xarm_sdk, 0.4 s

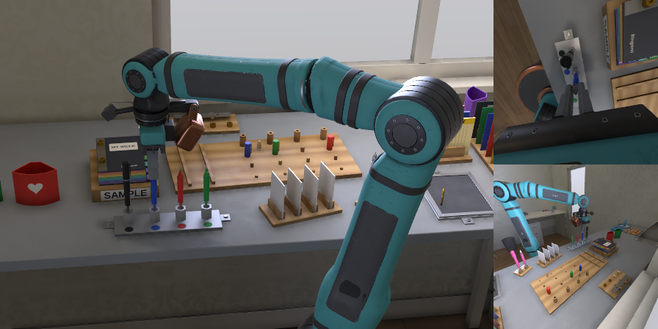R 214 392 133, -1 -1 -100, 94 34 -1, 11. Camera -1189 -23 1047, 84 13 -52, 17 -98 3
arm.set_servo_cartesian([213.8, 392.5, 133.1, -179.6, 0.2, 109.6])
arm.set_gripper_position(85)

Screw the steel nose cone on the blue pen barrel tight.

arm.set_servo_cartesian([213.9, 392.1, 133.1, -179.6, 0.8, 80.1])
arm.set_gripper_position(60)
